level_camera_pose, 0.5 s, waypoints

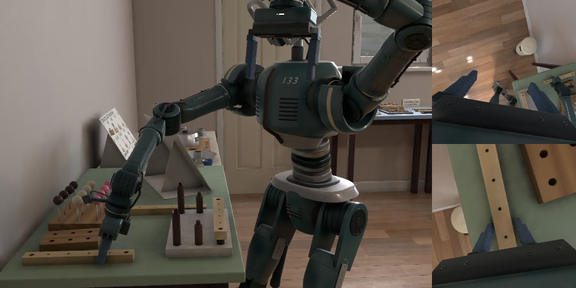R -310 548 1183, -34 94 -1, -3 0 100, 46. L 121 59 918, -11 98 -18, -88 -1 47, 110. Base. Camera 567, 0 21 98, 100 2 0
R422637546466594499497500600046 L530515479489598482412499547110 B500500500

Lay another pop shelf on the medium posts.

R422637546466594499497500600025
